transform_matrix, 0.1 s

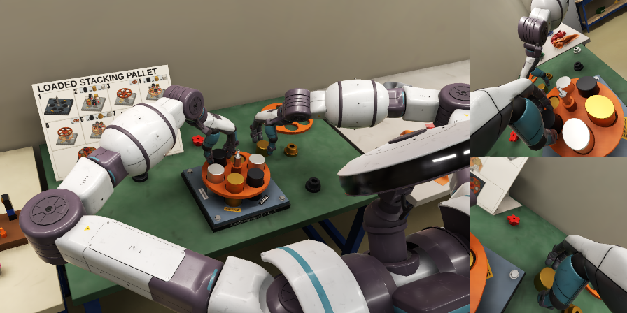R 831 -108 45, 0 -1 -100, 100 10 0, 61, tips 21 17 153, 33 99 155, 9 99 155. L 734 100 116, 0 -1 -100, -34 94 -1, 40, tips 20 -28 153, 33 -88 154, 8 -90 155. Base. Camera -185 485 921, 70 -34 -63, -37 -92 8
right matrix: -0.096 0.995 0.003 0.831 0.995 0.096 -0.007 -0.108 -0.007 0.002 -1.000 0.045; gripper: 0.061; thumb: 0.021 0.017 0.153; index: 0.033 0.099 0.155; middle: 0.009 0.099 0.155
left matrix: -0.941 -0.337 -0.001 0.734 -0.337 0.941 -0.009 0.100 0.004 -0.008 -1.000 0.116; gripper: 0.040; thumb: 0.020 -0.028 0.153; index: 0.033 -0.088 0.154; middle: 0.008 -0.090 0.155
base: 0.000 0.000 0.000

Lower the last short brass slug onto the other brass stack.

right matrix: -0.096 0.995 0.003 0.831 0.995 0.096 -0.006 -0.108 -0.006 0.003 -1.000 0.040; middle: 0.009 0.100 0.155
left matrix: -0.941 -0.337 -0.001 0.734 -0.337 0.941 -0.009 0.100 0.004 -0.008 -1.000 0.114; gripper: 0.026; thumb: 0.021 -0.060 0.143; index: 0.032 -0.073 0.150; middle: 0.009 -0.072 0.148
